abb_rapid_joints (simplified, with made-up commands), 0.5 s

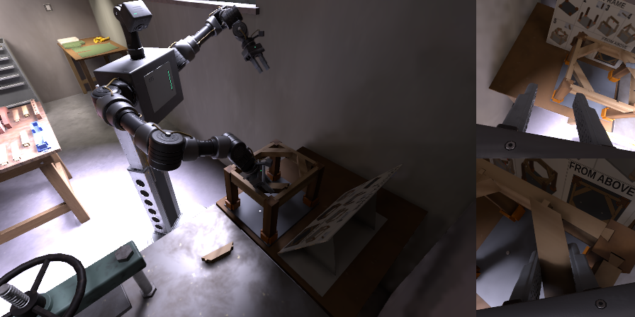R joints 85 33 -106 86 -41 -26 -55, 693 -216 1073, 58 13 -80, 19 -98 -2, 32. L joints 130 52 -104 121 -63 -1 -42, 560 255 1405, 62 -29 -73, -42 -91 0, 45. Torso joints 938. Base. Camera 782 -920 1801, -24 74 -63, 96 28 -4
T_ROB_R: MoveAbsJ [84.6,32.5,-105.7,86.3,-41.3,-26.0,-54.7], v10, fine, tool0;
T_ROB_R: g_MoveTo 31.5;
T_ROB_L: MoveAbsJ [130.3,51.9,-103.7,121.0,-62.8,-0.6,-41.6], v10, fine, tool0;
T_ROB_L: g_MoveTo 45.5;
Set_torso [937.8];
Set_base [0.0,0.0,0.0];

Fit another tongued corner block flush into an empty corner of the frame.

T_ROB_R: MoveAbsJ [83.4,31.0,-106.5,83.5,-41.5,-25.6,-55.8], v30, fine, tool0;
T_ROB_R: g_MoveTo 0.0;
T_ROB_L: MoveAbsJ [129.9,51.5,-103.8,120.3,-62.6,-0.7,-42.0], v10, fine, tool0;
